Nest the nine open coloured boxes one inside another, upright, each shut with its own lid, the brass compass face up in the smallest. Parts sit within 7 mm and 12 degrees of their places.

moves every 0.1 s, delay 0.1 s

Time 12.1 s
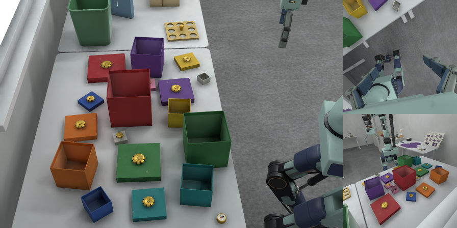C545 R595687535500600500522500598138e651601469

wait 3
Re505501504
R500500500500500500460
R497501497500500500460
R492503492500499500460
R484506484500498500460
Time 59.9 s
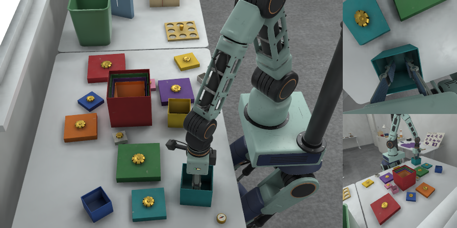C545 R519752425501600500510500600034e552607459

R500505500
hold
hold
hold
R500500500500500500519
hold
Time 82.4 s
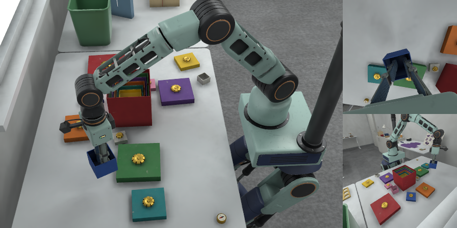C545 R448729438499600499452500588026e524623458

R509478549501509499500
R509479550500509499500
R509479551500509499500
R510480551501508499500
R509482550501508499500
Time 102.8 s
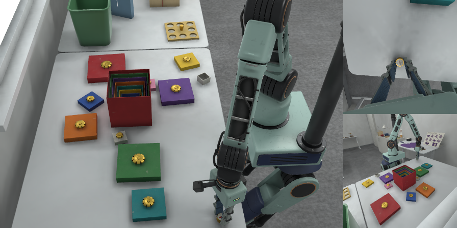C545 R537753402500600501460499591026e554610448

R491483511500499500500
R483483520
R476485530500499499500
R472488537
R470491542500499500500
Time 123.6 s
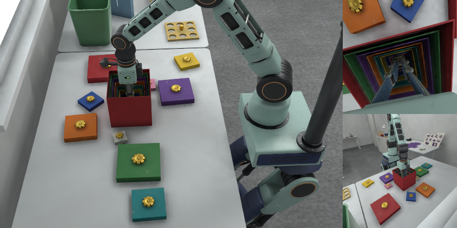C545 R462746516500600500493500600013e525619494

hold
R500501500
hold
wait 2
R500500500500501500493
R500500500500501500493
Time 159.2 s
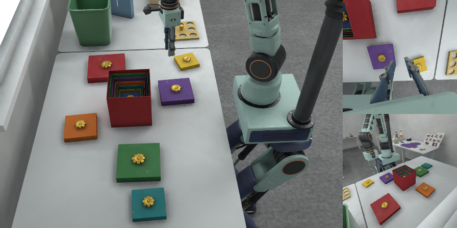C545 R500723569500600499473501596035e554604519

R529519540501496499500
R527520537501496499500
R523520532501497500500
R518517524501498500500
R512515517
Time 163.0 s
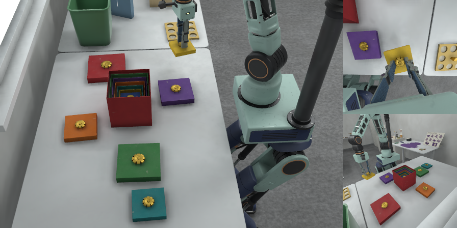C545 R510724583499600501468499595032e554605526

R473475464500504500500
R472479462500504501500
R471482459499504501500
R471485458499505501500
R470488459500505501500
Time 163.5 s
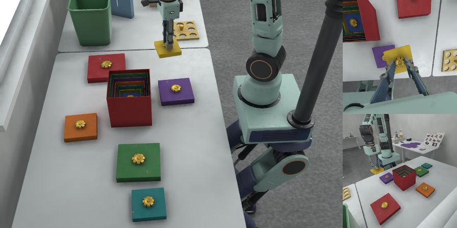C545 R495711561498600502476498597032e560602515

R470490459500505501500
R469491458500505501500
R470494458500505501500
R469496457500505502500
R470499459500504502500
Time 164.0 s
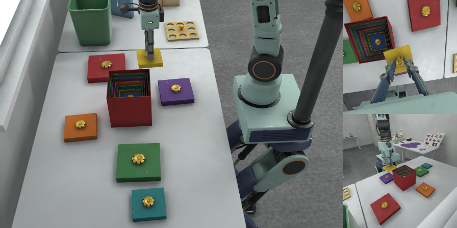C545 R478706538497600503486496599032e558602511

R471503459500504501500
R473511462500504501500
R476519468
R483526478500501501500
R490529487500501501500
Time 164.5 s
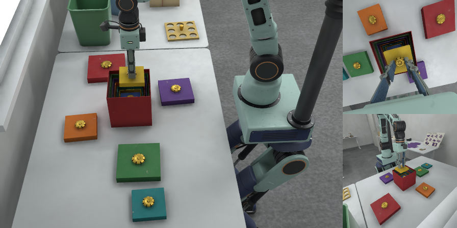C545 R465711519496600504492495600032e548605509

R496526494
R499520498
R500514500
R500507501
R501503501
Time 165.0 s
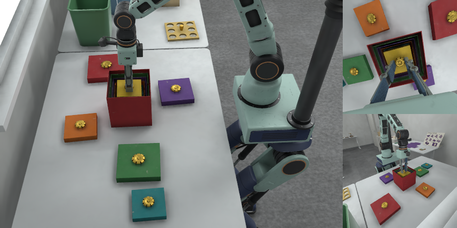C545 R462723515495600504493495600032e540608509

R500502500
hold
R500500500
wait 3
R501501499500501500500
R501502499
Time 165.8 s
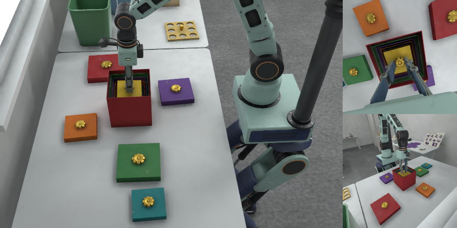C545 R462724516495600504493495600032e540608509

R501504499
R500505500
R500506500
R500507499
R500506499
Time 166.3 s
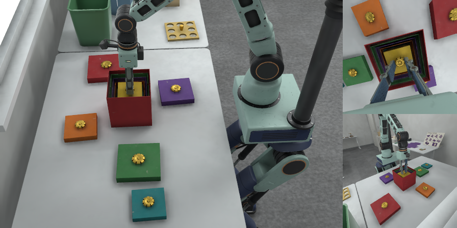C545 R463726515495600504493495600032e539608509

R500505500
R500505501
R499505502
R499504501
R499504500499501499500
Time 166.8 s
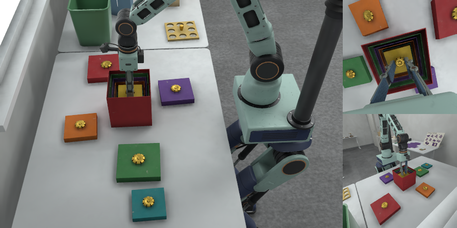C545 R462729515495600504493495600032e537609509

R499506500498501498500
R499507501498500498500
R499506501498499498500
R500506500498500497500
R500505500
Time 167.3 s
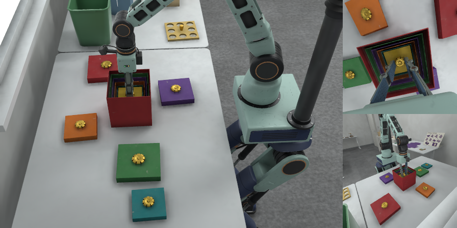C545 R462732516498600501494498600032e534611510

hold
R500500500
hold
hold
R500500500499500500508
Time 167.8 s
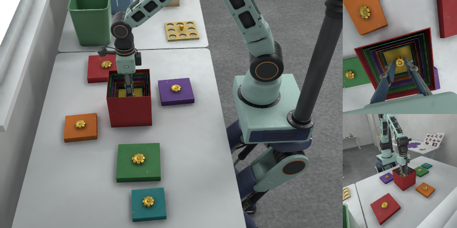C545 R462734516500600501494500600032e532612511

hold
R500500500500500500500
hold
R500499500
R500494500
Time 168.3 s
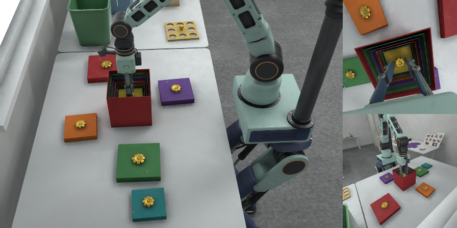C545 R462734516500600500494500600040e532612511

R500486500
R500475499
R501468496
R503465489
R504467481
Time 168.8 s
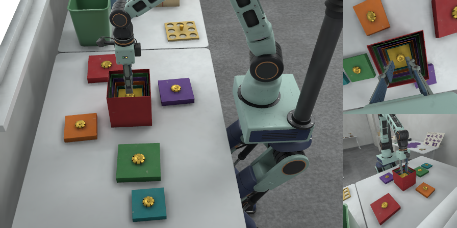C545 R462722514500600500494500600040e537609510

R505475470
R507484461
R509495454500499499500
R509503451
R509510449
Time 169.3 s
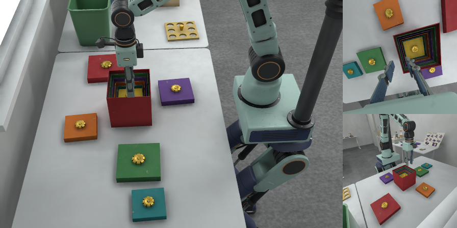C545 R466713495500600500493500600040e545606505

R510513449
R509515451
R509516451499499501500
R509517451
R510516451
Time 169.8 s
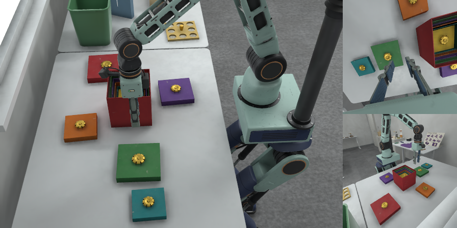C545 R471720468500600500492500600040e542607498

R509516451500499500500
R509516451
R509516452
R509516452
R509516451
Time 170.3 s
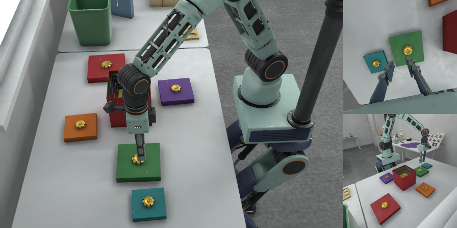C545 R477729441500600501491499600040e536612487

R509515453
R508514459
R506512465
R505509472499499500500
R504506480
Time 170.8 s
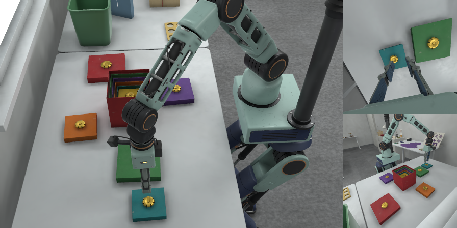C545 R481737418500600501491499600040e531620474

R503504488
R501502494
R500501497
hold
hold
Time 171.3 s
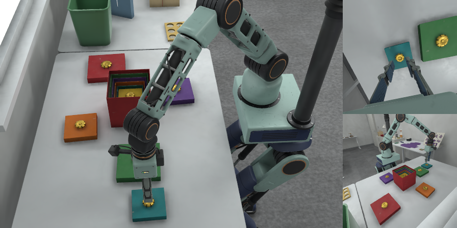C545 R482738413500600500491500600040e530622470

hold
R500507500500500500511
R500515500
R500521501
R500523501500500501500
R500520501
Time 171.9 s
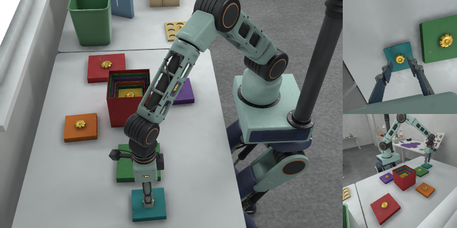C545 R482744413501600500491500600051e528624469

R500512500
R500505500
R500502500
hold
hold
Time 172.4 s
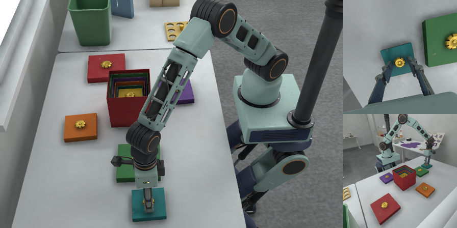C545 R482750413500600500491500600051e526626467

R500500500500500500483
hold
hold
hold
R500498500
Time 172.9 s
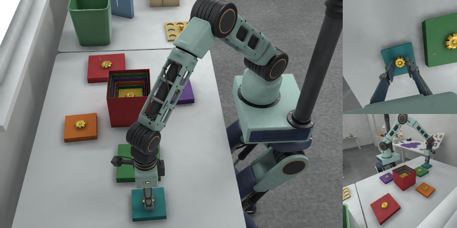C545 R482750413500600500491500600034e526626467

R500493500
R500485501
R499476508
R497469517
R494466529
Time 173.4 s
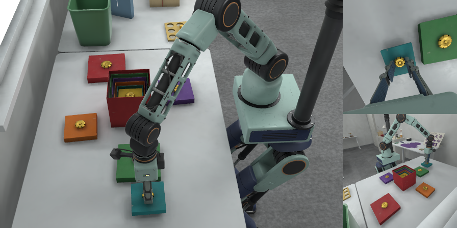C545 R482742416499600500491500600034e528623469

R493467539
R492471545501501500500
R491473547
R492476548
R492478549501500500500
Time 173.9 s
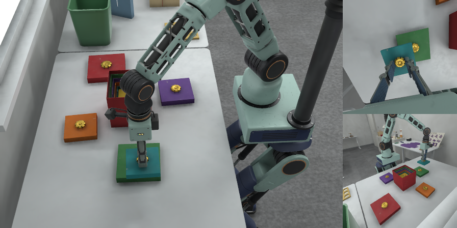C545 R477726438499600500491500600034e537612484

R490479550
R491479550501501500500
R491479550
R491480549501500501500
R490481549502500501500
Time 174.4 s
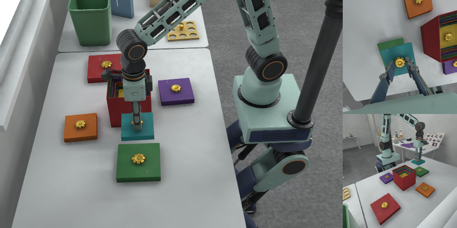C545 R472714465498600501492499600034e545606496

R491482550
R490483551501501500500
R490485552
R490490552501500501500
R491496550
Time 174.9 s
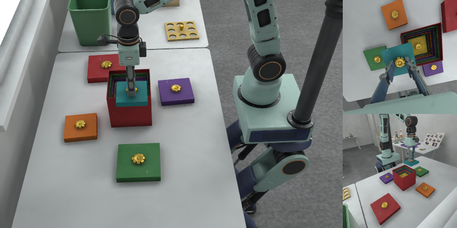C545 R467705494497600502493498600034e550604503

R492503546501501500500
R492511540501501500500
R494522529
R497528517501500501500
R499527508
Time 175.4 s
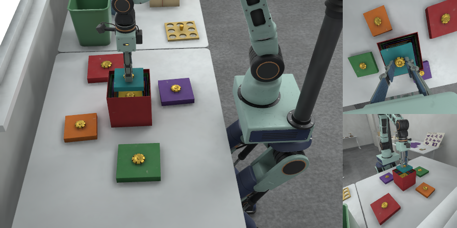C545 R463711514496600503493497600034e546606507

R499522503
R499515500
R500508500
R501503500
R501502500
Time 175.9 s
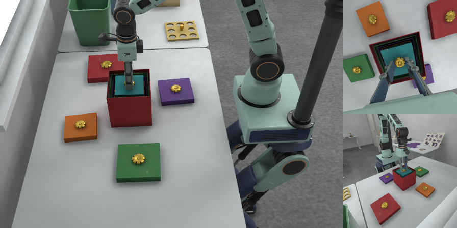C545 R462720516496600503493496600034e542607508

hold
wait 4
R499501500
R498502500
R498504500
R499506500
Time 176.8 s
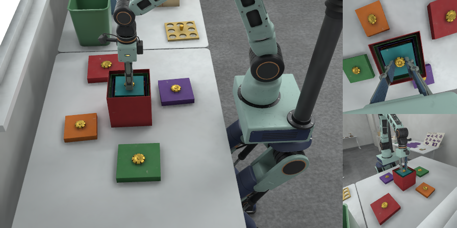C545 R462721516496600503493496600034e541607508

R500507499
R501507499
R501506499
R501505500
R500505501
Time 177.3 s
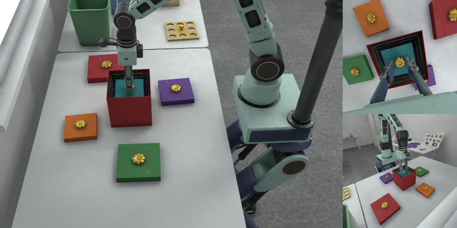C545 R462724515496600503493496600034e540608508

R499505501
R499505501
R499505501500500499500
R500506501499500499500
R499507500498500498500
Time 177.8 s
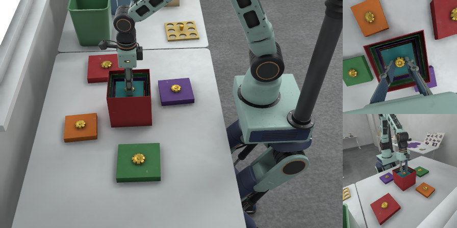C545 R462727516496600503493497600034e538609508

R500507500498500498500
R499507500498500498500
R500504500
R500503500
hold
